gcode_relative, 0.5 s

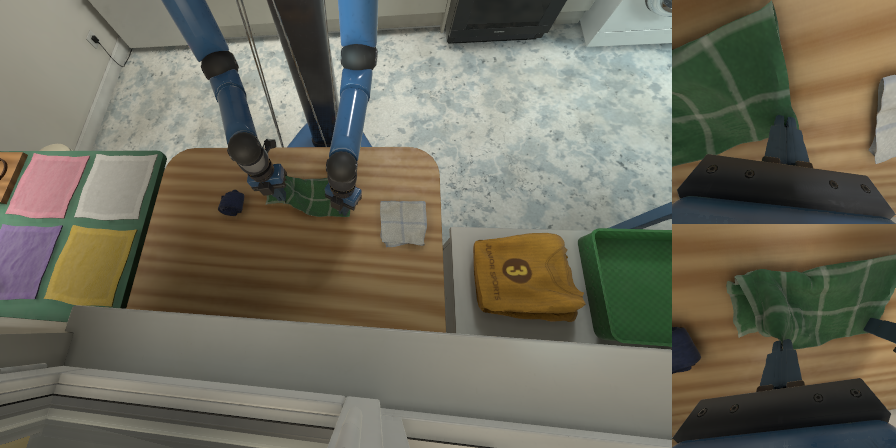R 461 -17 216, 10 12 -99, -10 99 10, 2. L 478 170 153, 12 -6 -99, 42 91 0, 4. Base. Camera 812 276 1028, -31 -14 -94, -8 99 -12

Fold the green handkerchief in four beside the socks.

T1 G91 G1 X-6.5 Y13.8 Z32.7 A3.4 B-3.1 C2.6 S0.8
T2 G91 G1 X0.0 Y0.0 Z0.0 A0.0 B0.0 C0.0 S7.3
